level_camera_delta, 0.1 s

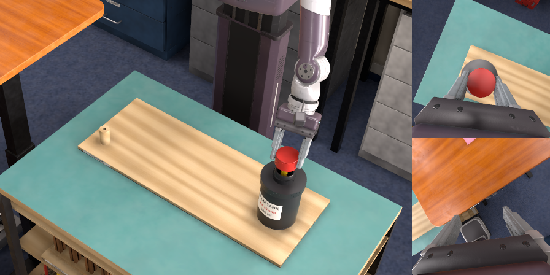R -375 1028 1851, -27 92 -28, -54 9 83, 94. L 252 1169 1126, -16 92 -37, -91 0 41, 55. Base. Camera 2212, 4 70 71, 100 -5 0

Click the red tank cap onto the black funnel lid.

R500500500 L500504500500500500490 B500500500
